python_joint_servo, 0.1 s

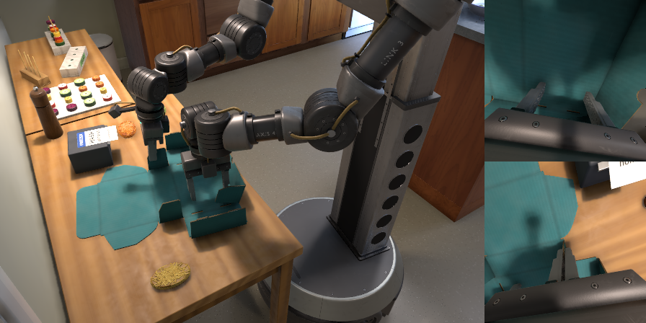R joints 25 -4 -18 67 -14 -85 37, 564 -112 51, 12 -1 -99, -7 -100 0, 2. L joints 24 -5 -30 62 -55 -86 -10, 457 45 15, 1 9 -100, -100 8 0, 75. Torso joints 858. Base. Camera 625 727 707, -27 -71 -65, -93 37 -2
right.servo_j([0.430, -0.072, -0.318, 1.162, -0.245, -1.476, 0.640])
right.gripper.move(0.002)
left.servo_j([0.419, -0.091, -0.523, 1.090, -0.967, -1.509, -0.172])
left.gripper.move(0.075)
torso.move(0.858)
base.move(0.000, 0.000, 0.000)

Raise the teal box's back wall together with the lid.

right.servo_j([0.421, -0.068, -0.327, 1.189, -0.246, -1.488, 0.640])
right.gripper.move(0.004)
left.servo_j([0.426, -0.064, -0.602, 1.078, -0.913, -1.450, -0.158])
torso.move(0.857)
